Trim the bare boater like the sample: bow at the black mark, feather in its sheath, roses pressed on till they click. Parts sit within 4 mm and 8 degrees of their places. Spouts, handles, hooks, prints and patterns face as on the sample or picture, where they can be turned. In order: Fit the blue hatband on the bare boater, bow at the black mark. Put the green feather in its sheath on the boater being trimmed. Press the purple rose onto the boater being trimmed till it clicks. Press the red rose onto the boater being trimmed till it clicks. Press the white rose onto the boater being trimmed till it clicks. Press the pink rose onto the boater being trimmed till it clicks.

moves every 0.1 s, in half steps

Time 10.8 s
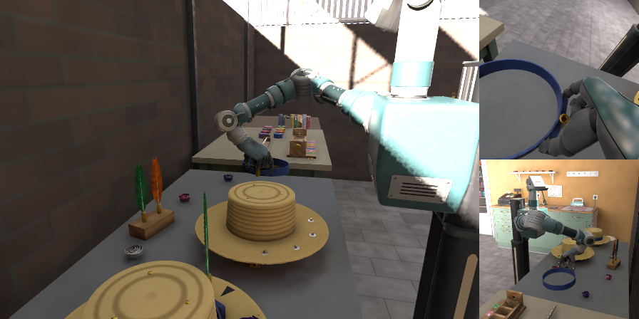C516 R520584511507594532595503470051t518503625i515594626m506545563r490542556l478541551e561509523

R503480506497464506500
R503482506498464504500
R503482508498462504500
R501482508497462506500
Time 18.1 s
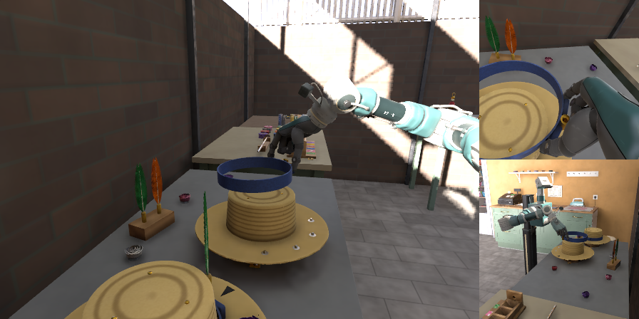C516 R529557437472593476439502579051t516503625i512594625m506545563r490543556l478542550e638535439

R500508498502470502500e511522493
R499508496502474502500
R499506496500482502500t500545492i507447490
R500506496500490500500
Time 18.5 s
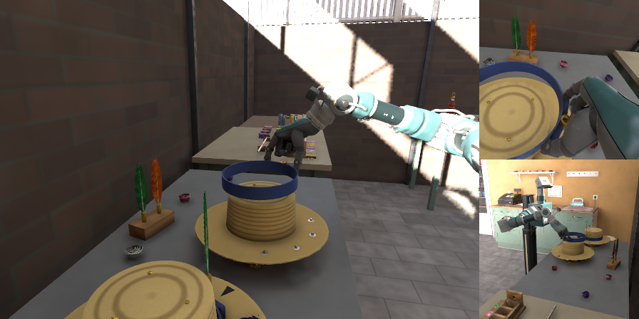C516 R529559437476593471425501566051t514503625i511593625m506545563r490543556l478542550e639538438

R502502496500496500500
hold
hold
R500498498
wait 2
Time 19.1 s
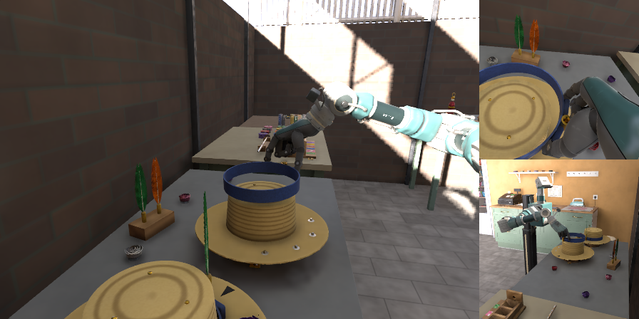C516 R529560437476593471424501565051t512503625i511593625m506545563r490543556l478542550e639538438

R499512494500498500500
R497526490500496498500
R494542487500496496500
R492552485502498496500
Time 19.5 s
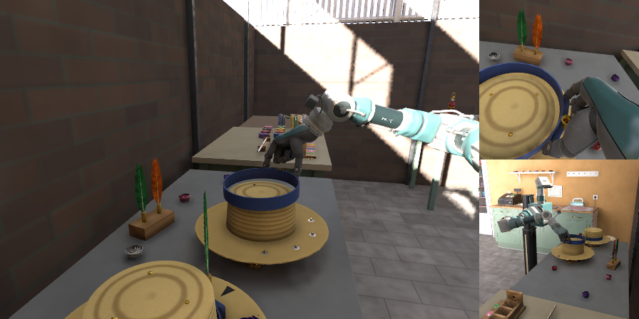C516 R528565436478593470423502563051t512503625i511593625m506545563r490543556l478542550e639537438

R494554487
R497546492502498498500e504490500
R501540494
R500538496502500500500
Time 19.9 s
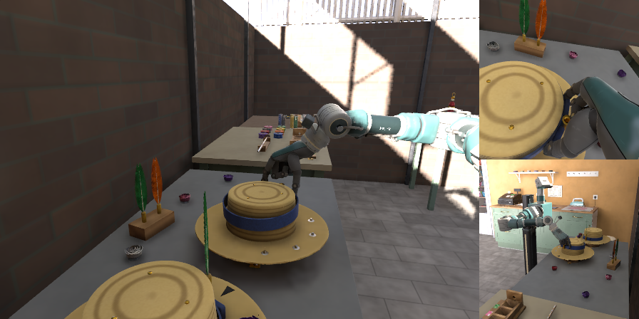C516 R528575435480594472422502563051t510503625i511594625m506545563r490543556l478542550e639536438

R500534496
R500530496
R500528496
R501528494
